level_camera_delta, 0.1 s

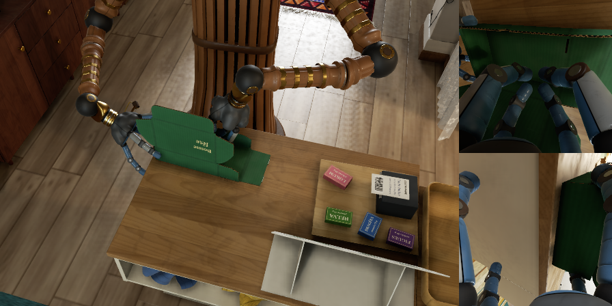R -245 1292 1050, 83 49 -26, 12 -62 -78, 195, tips 0 -110 179, 113 -8 177, -4 110 178, -110 0 179. L -32 1149 992, -34 94 10, 85 25 47, 20, tips 0 20 179, 19 0 179, 1 -20 179, -20 0 179. Base. Camera 2119, 1 78 62, 100 -1 0

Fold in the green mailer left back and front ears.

R501504500500500502490t500500501i449538505m538451503r499500500 L547513477506500516501t500501500i500500500m500500501r500500500 B500500500
